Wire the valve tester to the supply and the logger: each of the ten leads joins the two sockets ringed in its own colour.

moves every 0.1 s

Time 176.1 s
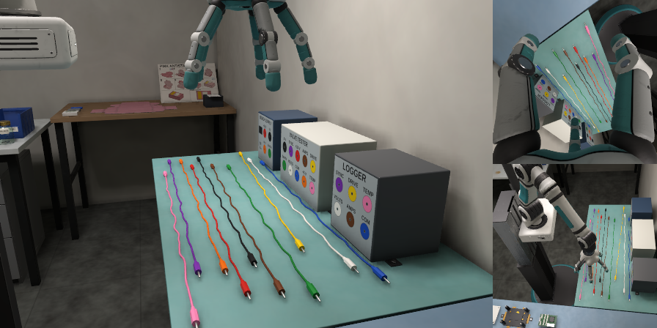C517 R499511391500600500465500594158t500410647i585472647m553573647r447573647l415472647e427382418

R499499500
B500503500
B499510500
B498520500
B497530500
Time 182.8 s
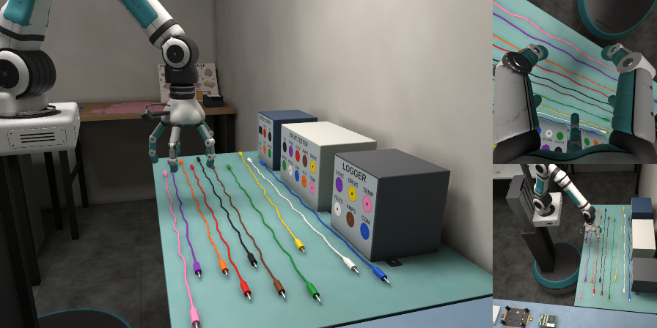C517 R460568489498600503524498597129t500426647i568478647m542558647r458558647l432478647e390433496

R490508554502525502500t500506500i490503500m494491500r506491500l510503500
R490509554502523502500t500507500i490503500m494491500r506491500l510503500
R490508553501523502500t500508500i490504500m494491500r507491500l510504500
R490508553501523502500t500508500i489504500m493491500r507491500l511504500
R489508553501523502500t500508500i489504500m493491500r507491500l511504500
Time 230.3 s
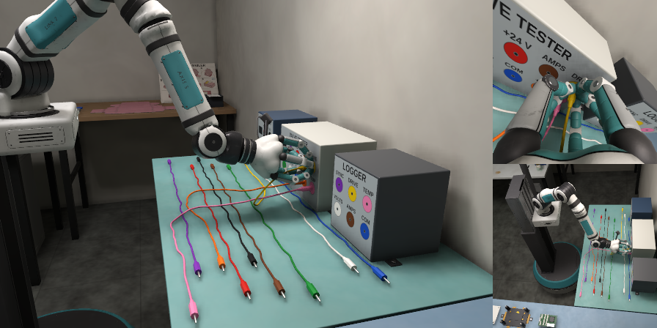C517 R537571477593529523515529406004t500492640i507499641m503508640r494512644l491491642e430466478

hold
hold
hold
R507500502
R501499501
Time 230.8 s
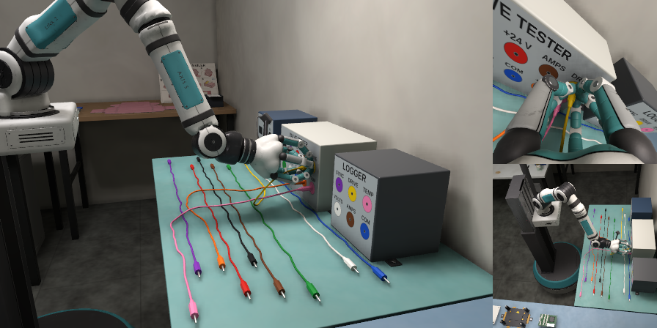C517 R536571477593529524515529406004t500492640i507499641m503508640r494512644l490491643e430466478

R500499501
R499499501
hold
hold
Rt500511493i484505488m491485488r511481486l518510487
Rt500500499i499500500m500499500r500499500l501500500
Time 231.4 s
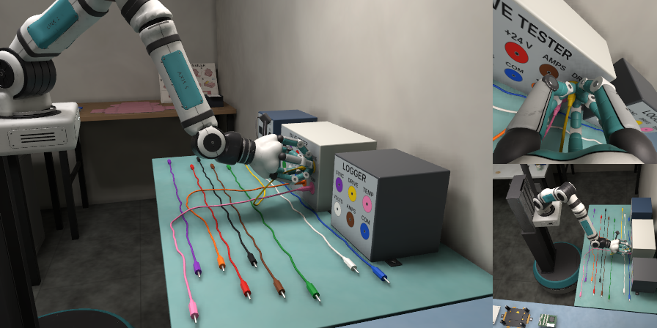C517 R536571477593528524515529406005t500492641i508499641m503508641r494513645l490491644e429465478

Rt500499500i501500500m501500500r499500500l500500499
Rr500500499l500500499
Rt500494502i506498501m504505502r497503500l496501500
R499500500t500490504i509496503m507507504r495504501l493501502
Rt500489504i509496503m508508504r495504501l493501502
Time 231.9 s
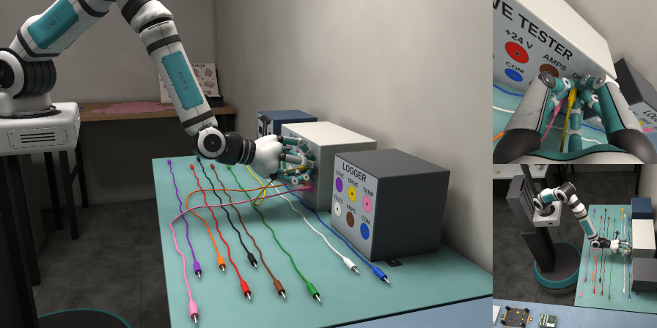C517 R536571477593528524515529406019t500484644i514496643m509514644r489517646l483491645e429465478

Rt500492503i509496504l494502502
Rt500494502i509496503
Rt500495502i509496503m502502501l498501500
R500498500
R498497500i509497504
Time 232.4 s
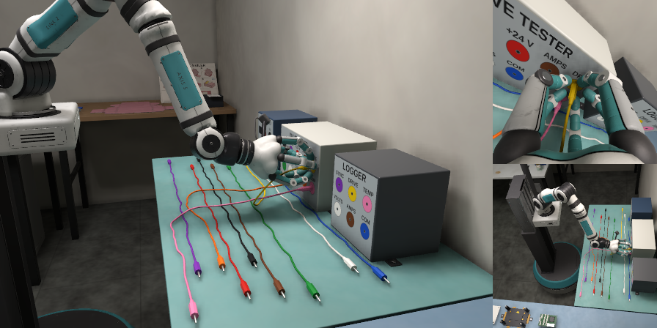C517 R536572477593528524515529406030t500477646i520493644m513518646r487519646l478492646e429465478

R495495499
R489491498
R484487496t500501500
R480485495i499500500
R482486495i497501499r499500500l499500500
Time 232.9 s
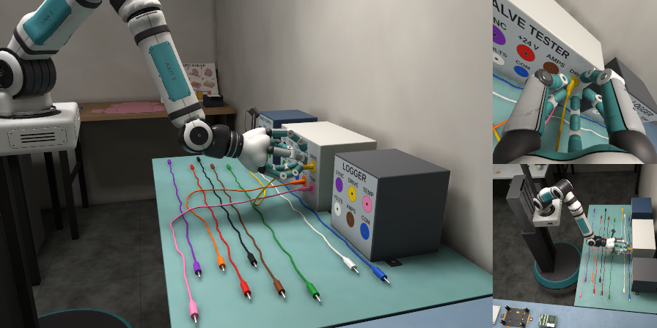C517 R528566475593528524515529406030t500477647i526492648m513518646r487519646l478492646e425460477

R487489497i496501499m501501500
R492493498t500499500
hold
hold
hold
R499499501
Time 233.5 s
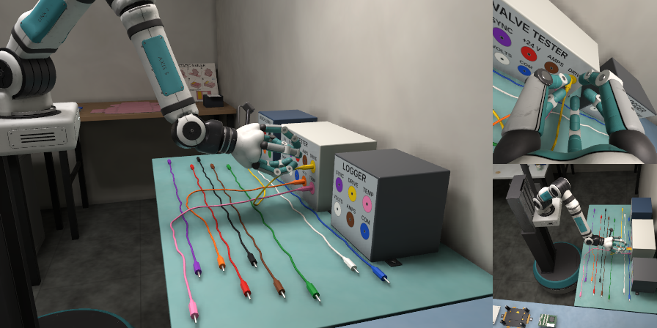C517 R526564474593528524515529406032t500476647i523493647m514519646r486519646l477492646e422457477

R498499502 B501498500
R496499503 B502496500
R495499504 B502495500
R493499505 B503494500
R492498506 B504492500
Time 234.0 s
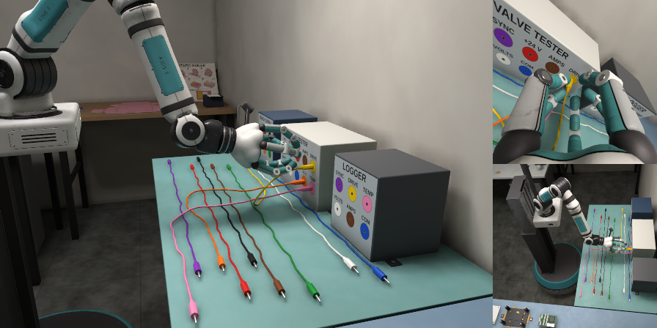C517 R526564475593528524515529406032t500476647i523493647m514519646r486519646l477492646e423456476

R492499508 B505490500
R491500509 B505489500
R489499509 B506488500
R488499510 B506487500
R488499511 B506486501
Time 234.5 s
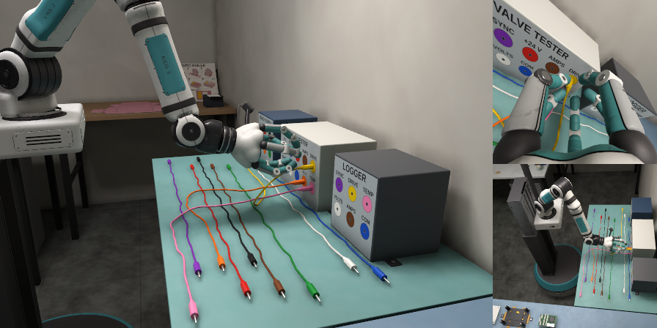C517 R526564475593528524515529406032t500476647i523493647m514519646r486519646l477492646e427454474

R488499511 B507485501
R488499511 B507485500
R488499512 B507486500
R487499511 B507486500
R487498511 B507486500
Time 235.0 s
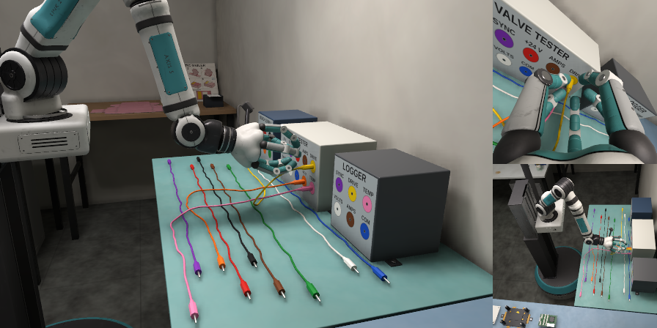C517 R526564475593528524515529406032t500476647i523493647m514519646r486519646l477492646e431452471

R489499511 B506486500
R489499510 B505487500
R490499509 B505489500
R491499508 B505490500
R492499508 B505491500
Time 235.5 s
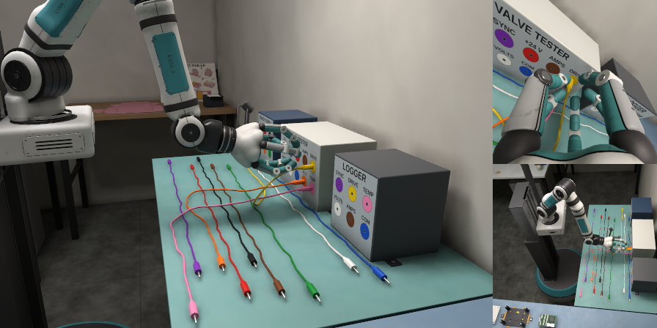C517 R526564475593528524515529406032t500476647i523493647m514519646r486519646l477492646e435450468

R493499506 B504492500
R494499504 B503494500
R495499503 B502496501
B501497500
hold
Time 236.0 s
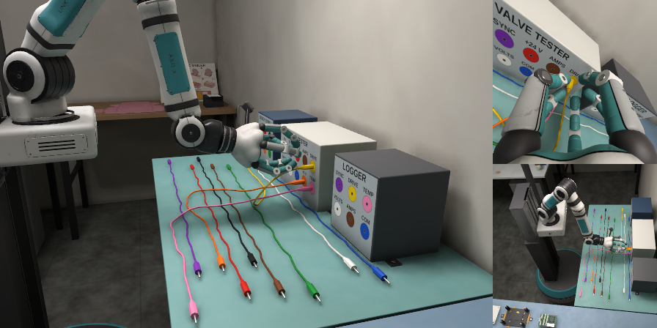C517 R526564475593528524515529406032t500476647i523493647m514519646r486519646l477492646e437449467

hold
hold
Ri501500500m501501500r499501500l499500500
R498498498497500502500t500496500i504499500m503504500r497504500l496499500
R496497495493501504500t500493500i508498500m505506500r496507500l492498500
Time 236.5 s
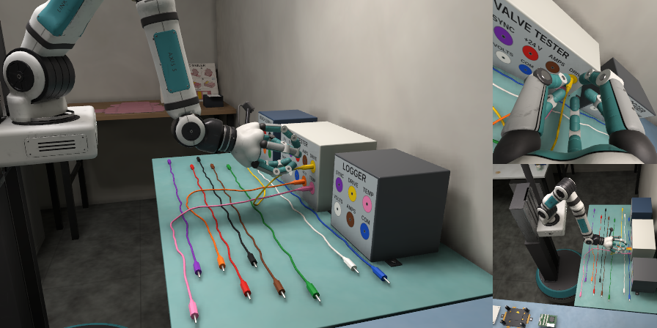C517 R525564474592531523515527405037t500474647i525492647m515521646r484521646l476492646e436448467

R493495490488501507500t500490500i510497500m506508500r494508500l490497500
R492495486483501510500t500489500i511496500m507509500r493509500l489497500
R492494482479501513500t500489500i511496500m507510500r493509500l489497500
R493495481478501515500t500489500i511496500m507510500r493510500l489496500
R494497480479500516500t500489500i511496500m507510500r493510500l489496500
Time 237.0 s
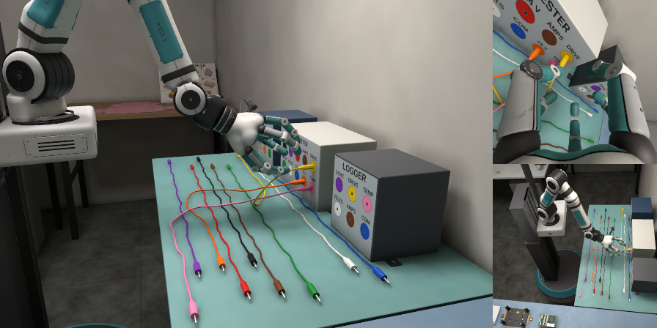C517 R522562465583555506511495401070t500457647i540487647m525535646r475534646l460487646e423439471

R495498479480498517500t500489500i512496500m507509500r493510500l488496500
R497499477481496518500t500489500i512496500m507509500r493510500l488496500
R498500476482495518500t500489500i512496500m507509500r493510500l488497500
R499501477484494518500t500489500i511497500m507510500r493510500l489497500
R500502477485494518500t500489500i511497500m507510500r493509500l489497500
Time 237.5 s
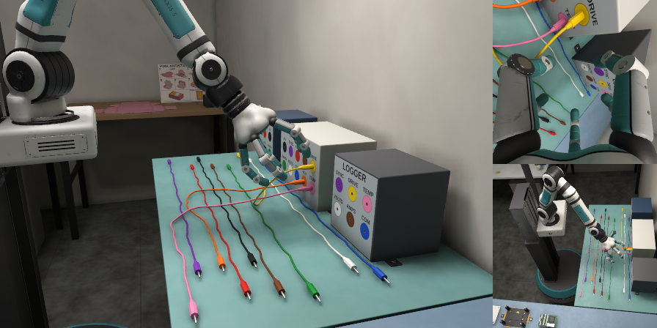C517 R520563453561579490527468409105t500439647i557481647m535549646r464549647l443482646e417436472

R502502477487494517500t500489500i511497500m507510500r493509500l489496500
R502503480490493516500t500492500r495507500
R503504480491493517500
R504506475491492519500
R506507471492490521500
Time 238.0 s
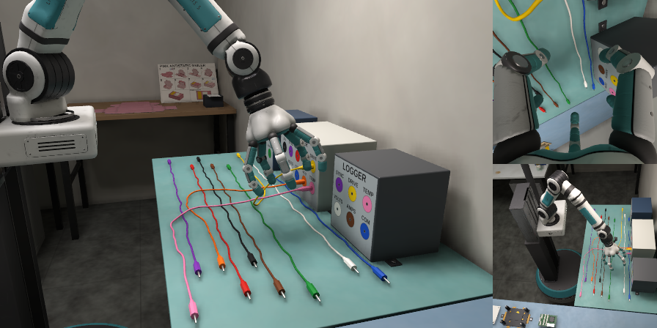C517 R521567440534592481551465421124t500430647i566479647m541557646r459557647l434478646e425440470

R507509469494490523500
R508511467496489524500
R508513466499488523500
R508514466502487522500
R508515466505486520500
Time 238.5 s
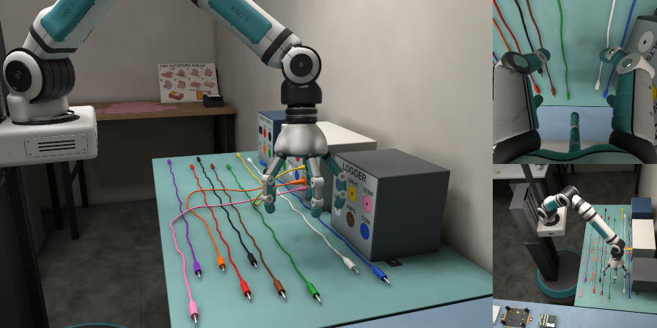C517 R525574422497598483578492437125t500430647i566479647m541557646r459557647l433478646e443456461

R507515466507484518500
R506515468508483515500
R505513472508484512500
R502509480507488508500
R501505489504493504500
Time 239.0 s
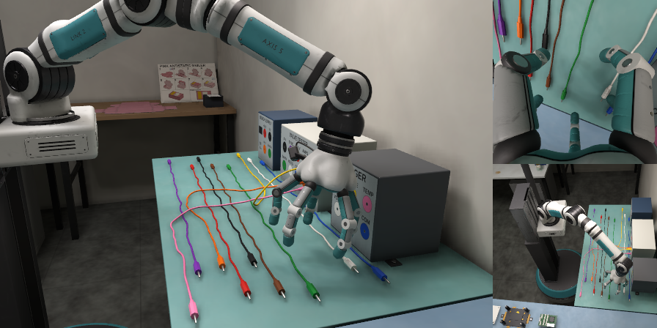C517 R528581408477597494590519461125t500430647i566479647m541557646r458557647l433478646e455479449

R500501496502497501500
hold
hold
R502503501499500500500
R506508502
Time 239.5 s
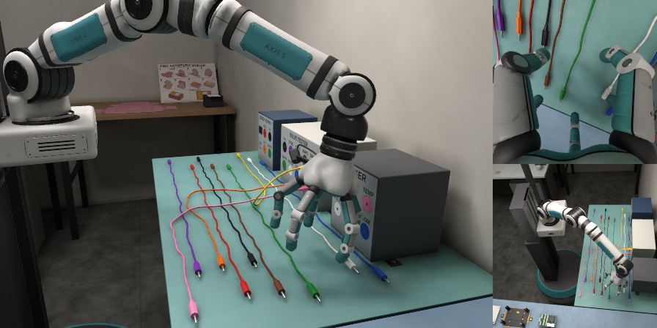C517 R529583408476597494591520463125t500430647i566479647m541557646r459557647l433478646e456482448

R509512503
R509514503
R505513502499500499500
R501511501
R498507500
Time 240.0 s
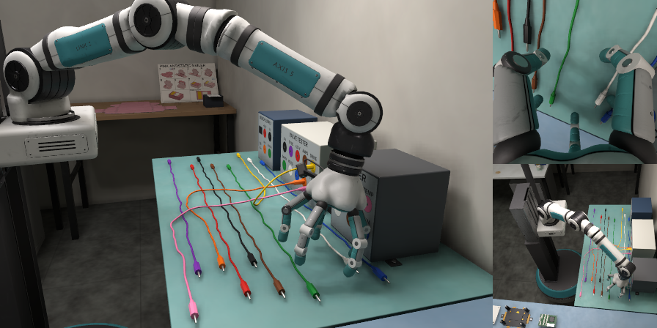C517 R532590408477597493591519463125t500430647i566479647m541557646r459557647l433478646e459490448

R496505500
R491502499
R487500497
R487499497
R490499498
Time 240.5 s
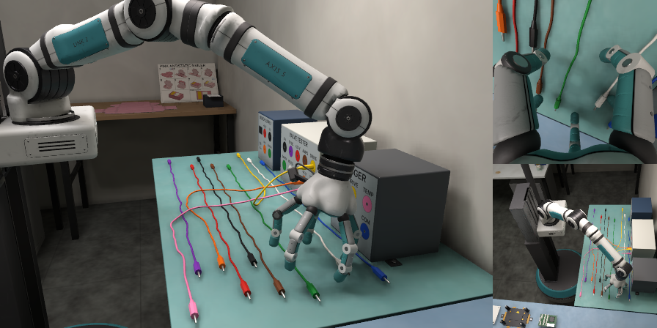C517 R527591407477597493591519462125t500430647i566479647m542557646r459557647l433478646e457486447

R494499500m500500501
hold
hold
Rm499498500
R499498500t500502500i499500500m500501500r501499500l503501500
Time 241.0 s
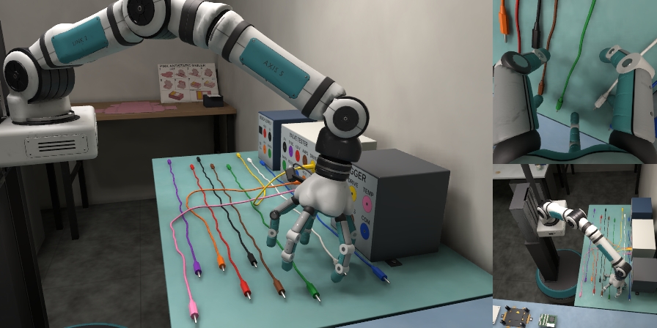C517 R527592407477597493591519463125t500430647i566479647m542557647r459557647l434478646e457485447

R499495500t500505500i496501500r503496500l506502500
R500490501t500509500i493502500r505493500l509503501
R500483501500502500500t500510500i490503500r506491500l510503501
R500478501500505500500t500508500i489503500m501500500r507491500l511504500
R496477500498512498500t500505500i489503500r507491500l511504500
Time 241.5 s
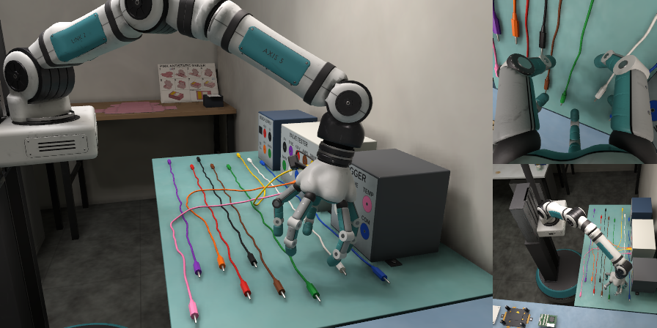C517 R527584407477597494589518457110t500442647i555482647m542558647r466547647l447483647e456482448

R492479500496519497500t500504500i489504500r507491500l511504500
R489481500494526496500t500504500i489504500r507490500l511503500
R489484499493531496500t500506500i489504500m500501500r507490500l511503500
R489486499493533495500t500508500i489504500r507490500l511503500
R490488500494533494500t500510500i489504500r507490500l511504500
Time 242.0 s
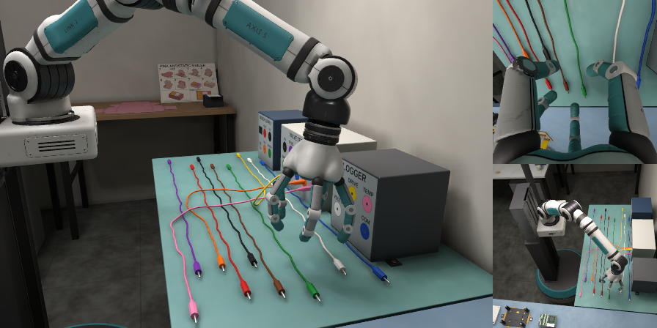C517 R522576407482598494555505416092t500450647i539488647m543559647r476533647l462488647e450471449

R492489501494533494500t500511500i489504500r507491500l511504500
R494490501494534495500t500511500i489503500r507491500l511504500
R496492502494534495500t500511500i489503500r507491500l506502500
R497494503495533494500t500511500i494502500r503495500l506502500
R499496503495533494500t500511500i495502500r503496500l504501500
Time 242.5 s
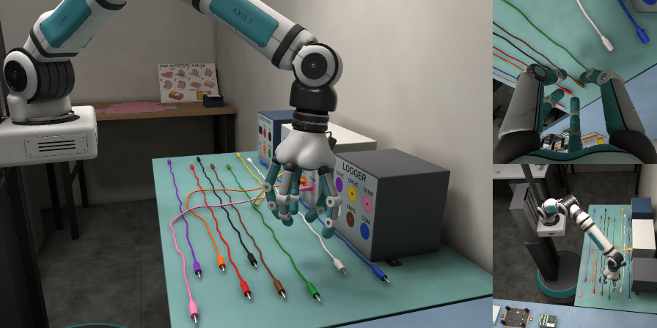C517 R520572407488599493494492400071t500468647i525492647m543559647r485521647l474492647e445464450

R500497503496534494500t500504500i497501499m499499500r502498499l503501499
R503499504496534494500t500508496i485505493m490486500r509488493l515505493
R505500504496533494500t500502500i499500500m500500499r500499500l501500500
R507502505497533494500t500503500i502499501m500500499
R508503505497534494500t500501502m501501500r496505503
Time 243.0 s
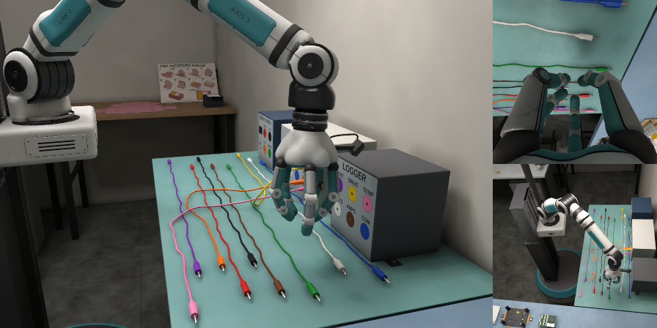C517 R523573409494599492435490424061t500475646i521493646m540555646r487518646l479493646e445462451

R510506505497534494500m497495500l497499501
R512507505498534494500m495492500
R514509506499534494500m494491500
R515510507499533494500m493491500
R516511507499532494500m493491500
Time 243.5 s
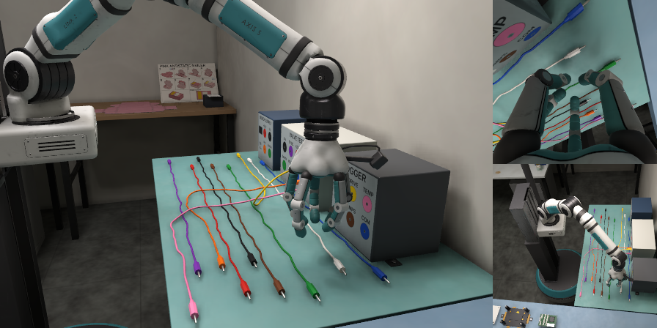C517 R532578412499600491402497478053t500476647i522493646m532544647r486519647l477492647e448467452

R515511506499529494500m493490500
R512508505499522495500m493490500
R507505504499514497500m493490500
R503501502500506498500m493490500
Rm493491500
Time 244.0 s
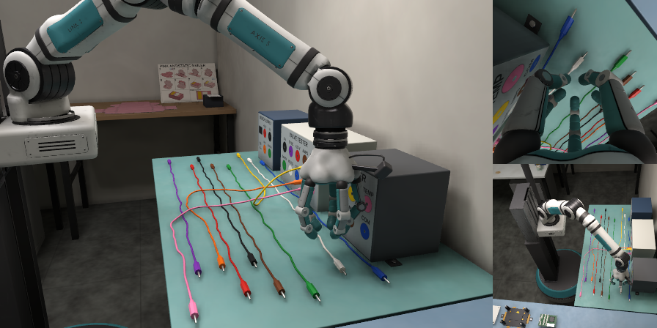C517 R537582414502599490400503507041t500476647i522493646m522530647r486519647l477492647e452471453

R498499500500500500500m493491500
Rm493491500
hold
hold
hold
hold
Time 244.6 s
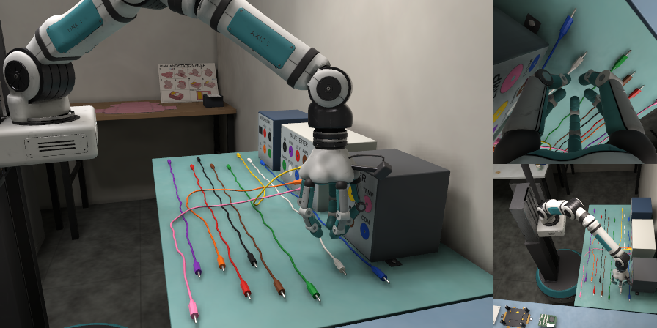C517 R536582414502599490400502507032t500476647i522493646m514520647r486519647l477492647e452471453

hold
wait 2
R501504497500501499500
R503510493500503499500
R506518487500505498500
R509522484500505497500
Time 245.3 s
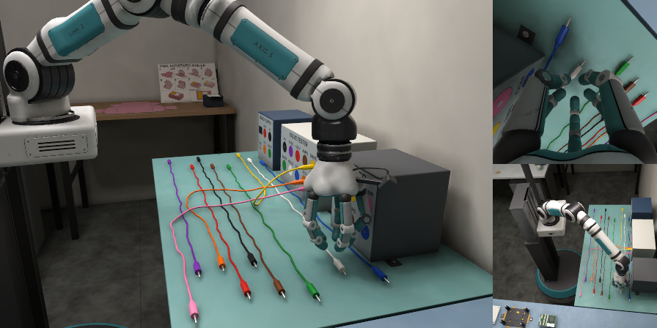C517 R539588410503599490401504512032t500476647i522493646m514520647r486519647l477492647e453475451

R507520487501504498500
R504515492500503499500
R501510496
R499507499500500499500
R499503500
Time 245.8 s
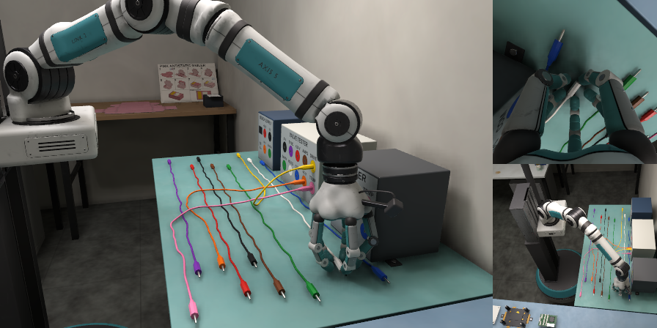C517 R541595406504599490401506516032t500476647i523493646m514520647r486519647l477492647e456483448

R499502500t500502500i499500500m499498500r501499500l502501500
R499501499t500506500i495502500m497495500r503496500l505502500
R499500498l505502500
R499500498t500506500i495502500m497495500r503496500l506502500
R499500498i495502500m497496500r500499500l501500500
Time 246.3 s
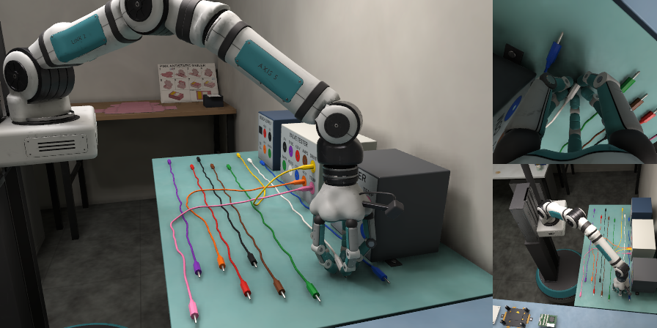C517 R541595405505599490401506516022t500483647i519494647m511515647r488517647l481494648e456483447

Rt500502498i497501498m498497498r503496498l505502497
hold
R499498500t500500499
R499495500
R499495500
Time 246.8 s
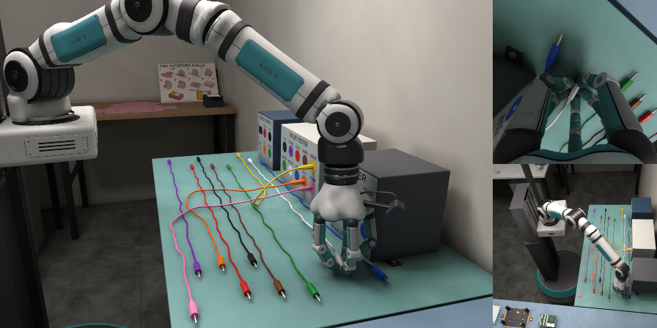C517 R541594405505599490401506516018t500484646i517495645m509512645r490516647l483493646e456483447

hold
hold
R499498501
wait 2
R499496500
R499493501t500506497i491503496m495494496r505491495l510504495
R498487504t500513492i481506488m489485488r512482487l520508487
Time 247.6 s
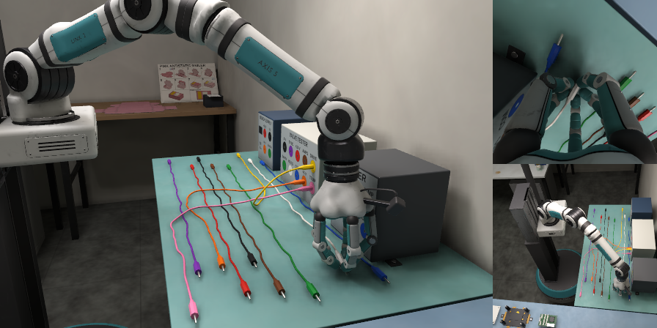C517 R541593405505599490401506516015t500485645i517495645m508511644r491515646l484493646e456482447

R497482509t500520487i471509479m484478480r517474478l529511478
R496479517500499500500l527512479
R495481523500498500500t500515490i477508482m487483484r512477481l525513480
R496488517
hold
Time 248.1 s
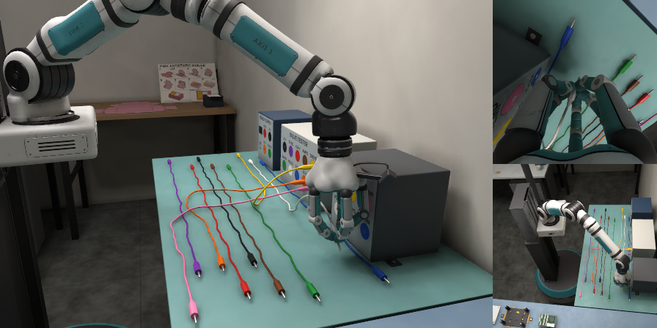C517 R540584413505599490401506514006t500490642i511496643m506507642r495513644l488493644e453473452

Rr511477482
hold
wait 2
Ri477508481r510476482l524514481
hold
R499498501
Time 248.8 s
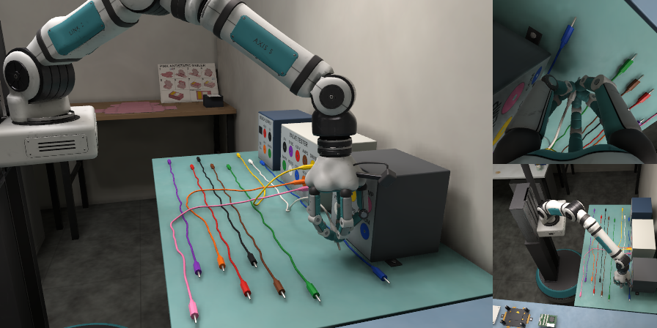C517 R540585413505599490401506514006t500490642i511496643m506507642r495513644l488493644e453474452

R497496501498498499500
R493493502496494498500
R487488503493489497500
R482483504489484495500
R480482505488480494500t500514491i476509480r509475482l524515480
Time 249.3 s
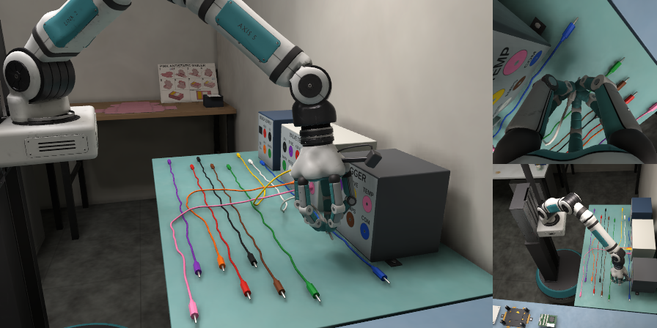C517 R534579414514597479401513493006t500490642i511496643m506507642r495513644l488493644e447463455

R479482506488478493500
R480483507489478492500
R481484509490478492500
R481486511492478490500
R482487513494479487500
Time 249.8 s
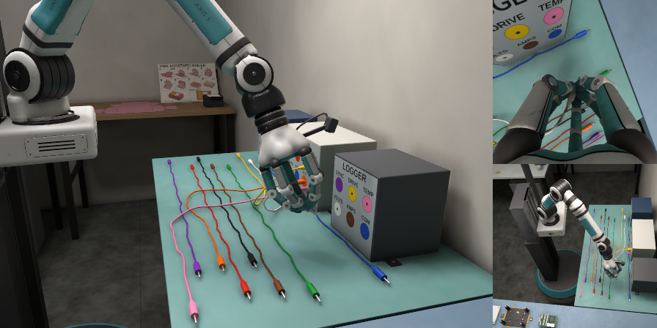C517 R525571419540587473416524451006t500490642i511496643m506507642r494513644l488493644e432447461

R484489516496480485500
R487492519496480484500i476509479r508475482l523516480
R492497521496480484500
R497502522495480485500
R503507523494479487500
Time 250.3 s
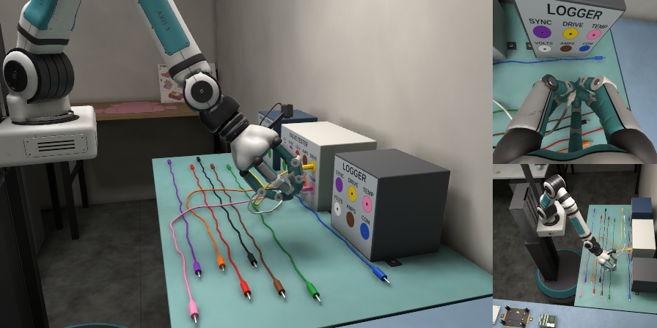C517 R522569430571570487450537422006t500490642i511496643m506508642r494513644l487494644e424441461

R508511522493477489500
R513515522493477490500m487483485r507474482
R518518522493477490500
R521521522494478490500
R523522520494480490500
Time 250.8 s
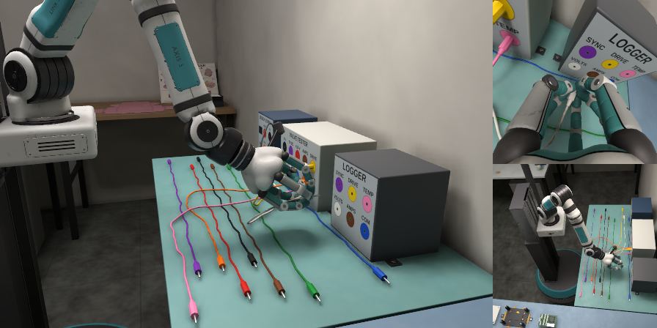C517 R530577441582556509489531406006t500490642i511497643m506508642r494513644l487494644e436451455

R519519515495485492500
R513513510497490495500
R506505505499495497500i475509478l523517480
hold
hold
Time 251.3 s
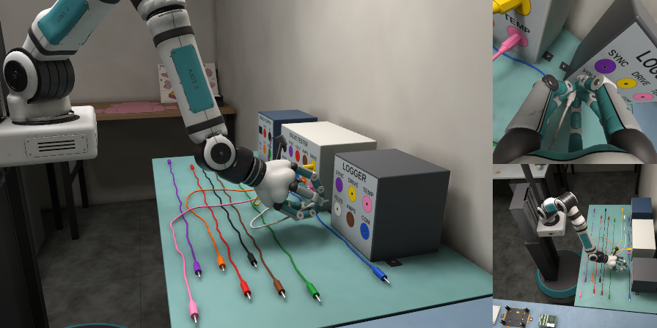C517 R536583447584550521508527404006t500490642i511497643m505508642r494513644l487494644e443460452

hold
Rt500513491m488483485r506473481l523518480
hold
hold
hold
hold
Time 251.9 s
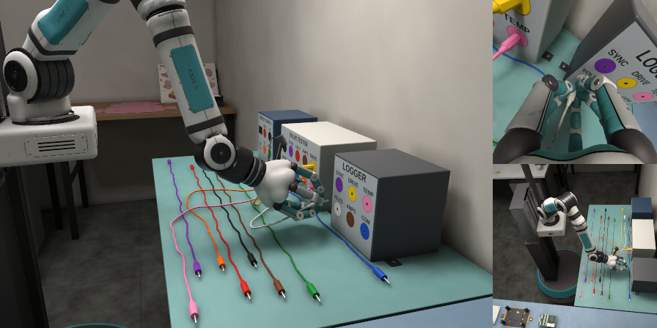C517 R536583447584550521508527404006t500490642i511497643m505508642r494513644l487494644e443460452

R503499498499500505500
R506499495497500511500
R507498494496500513500
R507498494497501512500i475509477l523519479
R506500496498501507500
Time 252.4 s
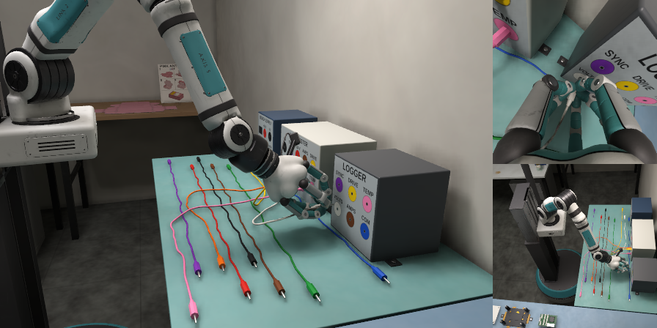C517 R539583444575564518503524403006t500490642i511497643m505508642r494513644l487494644e442457454

R505503498
R503504499
R502502499
R501501500
R501501500
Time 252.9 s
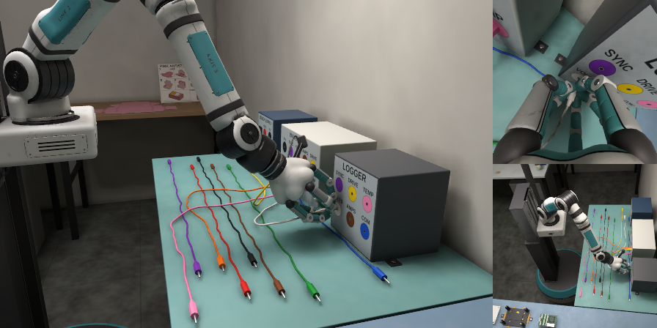C517 R541585443573566517502523403006t500491642i511497643m505508642r494513644l487494644e443459454

R502500500t500512492r506472480l522519479
R502499501
R503498501
R503498501
hold
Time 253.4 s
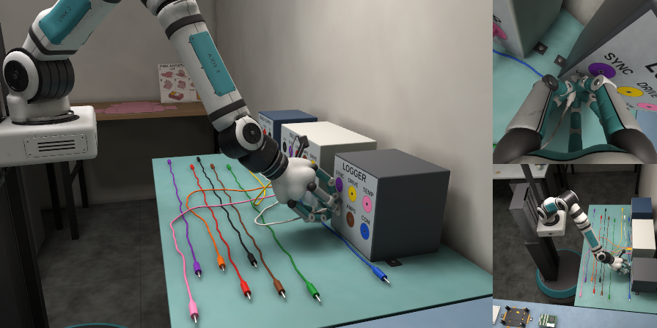C517 R542585444573566517502523403006t500491642i511497643m505508642r493513644l487494644e444459454

Ri475510476m489483486l522520479
hold
hold
R499500500502500493500t500518487i468512467m485476477r512466471l531522469
R499501500504499486500t500519486i467512464m484474475r513464468l532522466
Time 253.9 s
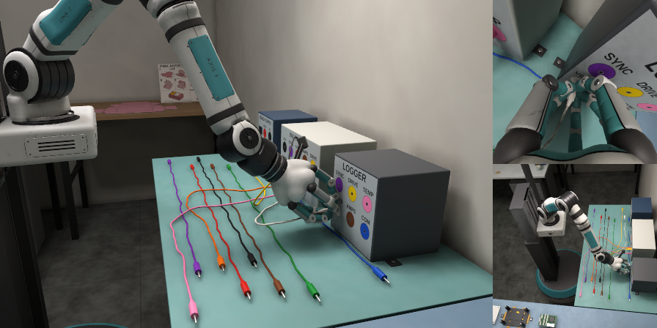C517 R543586444577561519504525403006t500491642i511497643m505508642r493513644l487494644e444460454

R498500499504499483500t500519485i467512463m483474474r513464467l533523465
R498499500504500483500
R498499500504500483500
R498499500504500483500
R499500500504499483500t501519485i471508473m484473473r514464467l534522463
